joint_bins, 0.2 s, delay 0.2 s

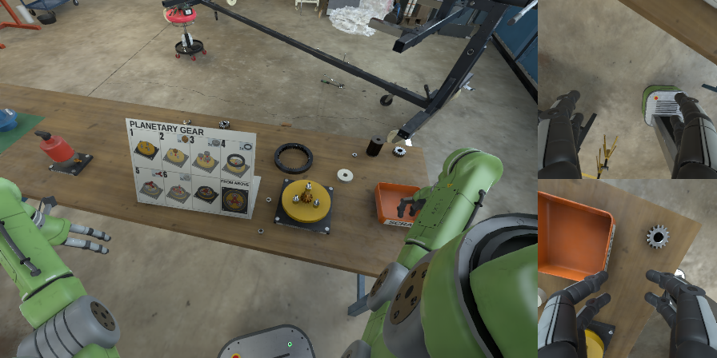R joints 52 -28 88 50 125 142 -102, 320 -498 115, 1 0 -100, -100 9 -1, 51, tips 18 -34 147, 18 34 146, -18 33 147, -18 -33 147. L joints 32 -10 78 44 58 -145 116, 451 431 128, 0 0 -100, 0 -100 0, 126, tips 18 74 147, 18 -74 147, -18 -74 147, -18 74 147. Torso joints 772. Base. Head -13 53. Camera 105 -17 751, 59 -14 -80, -23 -97 0

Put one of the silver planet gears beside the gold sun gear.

145 139 111 128 135 118 140 105 128 128 128 128 128 128 128 128 128 128 128 128 128 128 128 128 128 128 128 255 128 128 128 128 128 128 128 128 128 128 128 128 128 128 128 128 128 128
